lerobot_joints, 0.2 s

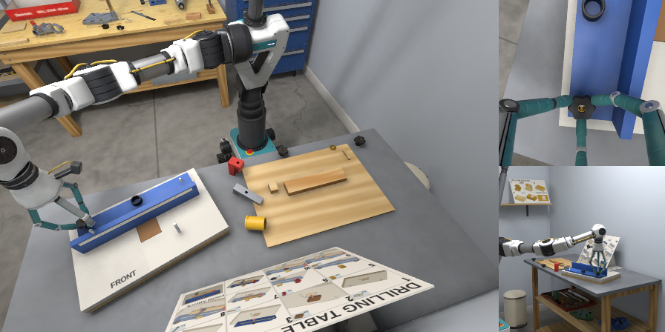R joints 117 73 -79 47 -104 109 165, 554 -694 76, -1 0 -100, 97 -22 -1, 29, tips 0 -21 199, 18 10 199, -19 10 199. Torso joints 165. Base. Camera 963 -364 654, -57 20 -79, 36 93 -2
{"j1.pos": 117.1, "j2.pos": 72.8, "j3.pos": -79.3, "j4.pos": 47.0, "j5.pos": -103.5, "j6.pos": 108.7, "j7.pos": 165.1, "grip.pos": 16, "thumb_x.pos": 0.0, "thumb_y.pos": -20.7, "thumb_z.pos": 198.5, "index_x.pos": 17.9, "index_y.pos": 10.3, "index_z.pos": 198.5, "middle_x.pos": -18.5, "middle_y.pos": 9.8, "middle_z.pos": 198.9, "t1.pos": 165.4, "forward.pos": 0.0, "left.pos": 0.0, "turn_left.pos": 0.0}

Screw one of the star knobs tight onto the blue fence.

{"j1.pos": 117.0, "j2.pos": 72.7, "j3.pos": -79.2, "j4.pos": 46.9, "j5.pos": -103.5, "j6.pos": 108.7, "j7.pos": 167.1, "grip.pos": 8, "thumb_x.pos": 0.0, "thumb_y.pos": -9.9, "thumb_z.pos": 195.5, "index_x.pos": 4.2, "index_y.pos": 3.9, "index_z.pos": 194.3, "middle_x.pos": -4.7, "middle_y.pos": 1.6, "middle_z.pos": 194.5, "t1.pos": 165.3, "forward.pos": 0.0, "left.pos": 0.0, "turn_left.pos": 0.0}
